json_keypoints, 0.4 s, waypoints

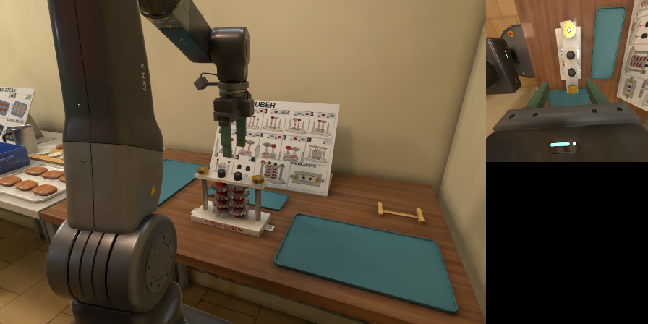R 445 14 221, 0 0 -100, 100 1 0, 72. Base. Camera -153 -271 443, 85 37 -37, 40 -92 -1
{"arm": {"points": [445.0, 14.1, 340.8, 399.3, 13.5, 220.8, 490.9, 14.7, 220.8]}, "base": [0.0, 0.0, 0.000]}

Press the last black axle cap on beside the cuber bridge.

{"arm": {"points": [428.5, 14.0, 371.4, 378.5, 13.5, 251.4, 478.4, 14.4, 251.4]}}
